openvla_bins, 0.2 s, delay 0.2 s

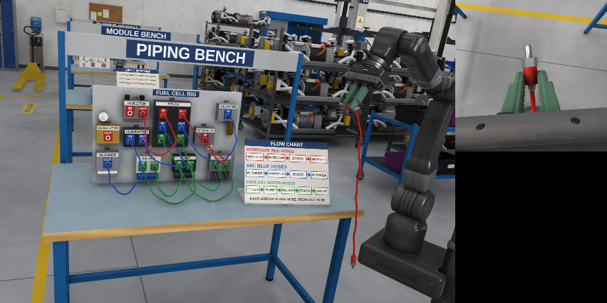R 351 -134 1139, -55 83 -6, -54 -30 78, 15. Base. Camera 753, 11 -95 -30

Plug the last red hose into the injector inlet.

128 128 128 128 128 128 0 131 135 127
